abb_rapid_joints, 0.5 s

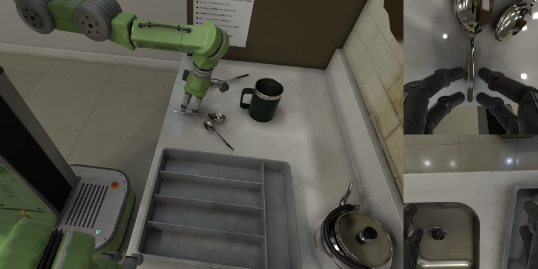R joints 30 20 78 13 122 145 2, 530 -459 171, 0 0 -100, 0 100 0, 126, tips 18 -74 147, 18 74 147, -18 74 147, -18 -74 147. L joints -9 20 60 14 50 -135 142, 566 118 37, -20 3 -98, -13 -99 -1, 15, tips 18 16 147, 18 -15 146, -18 -15 146, -18 15 146. Torso joints 758. Camera 649 -479 646, -5 62 -78, 99 12 4
T_ROB_R: MoveAbsJ [30.3,20.1,78.3,13.3,122.0,145.4,1.7], vmax, fine, tool0;
T_ROB_R: g_MoveTo 126.1;
T_ROB_R: Set_thumb [18.4,-73.8,146.7];
T_ROB_R: Set_index [18.4,73.7,146.7];
T_ROB_R: Set_middle [-18.4,73.7,146.7];
T_ROB_R: Set_ring [-18.4,-73.7,146.7];
T_ROB_L: MoveAbsJ [-9.2,20.5,60.1,14.5,50.5,-135.1,142.2], vmax, fine, tool0;
T_ROB_L: g_MoveTo 14.9;
T_ROB_L: Set_thumb [18.4,15.9,146.5];
T_ROB_L: Set_index [18.4,-15.1,146.1];
T_ROB_L: Set_middle [-18.4,-15.1,146.0];
T_ROB_L: Set_ring [-18.4,15.4,146.0];
Set_torso [757.5];

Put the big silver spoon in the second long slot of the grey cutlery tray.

T_ROB_R: MoveAbsJ [30.2,20.3,78.0,13.2,122.0,145.4,1.8], vmax, fine, tool0;
T_ROB_L: MoveAbsJ [-9.1,20.4,56.6,16.4,48.0,-131.3,139.5], vmax, fine, tool0;
T_ROB_L: g_MoveTo 16.3;
T_ROB_L: Set_thumb [18.4,16.4,146.7];
T_ROB_L: Set_index [18.4,-16.3,146.5];
T_ROB_L: Set_middle [-18.4,-16.0,146.2];
T_ROB_L: Set_ring [-18.4,17.0,146.2];
